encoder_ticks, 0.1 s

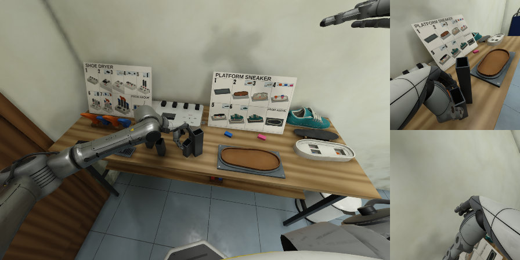R joints 10 83 50 133 -125 96 -58, 475 -456 564, 93 22 -30, 24 -97 4, 104, tips 9 -10 133, 25 112 135, 7 113 135, -11 113 131. L joints 55 32 -64 105 64 -52 33, 567 -81 80, -30 -23 -93, -62 78 0, 40, tips 14 -22 134, 26 -79 135, 7 -78 135, -11 -43 68. Torso joints 713. Base. Camera 133 -20 632, 67 -15 -73, -23 -97 0
2157,2987,2618,3556,625,3142,1390,104,9,-10,133,25,112,135,7,113,135,-11,113,131,2672,2410,1320,3241,2773,1454,2422,40,14,-22,134,26,-79,135,7,-78,135,-11,-43,68,713,0,0,2048

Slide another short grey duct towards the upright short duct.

2157,2987,2618,3556,625,3142,1390,104,9,-10,133,25,112,135,7,113,135,-11,113,131,2685,2419,1326,3236,2810,1451,2393,25,15,-37,131,25,-71,134,7,-70,133,-11,-43,66,713,0,0,2048
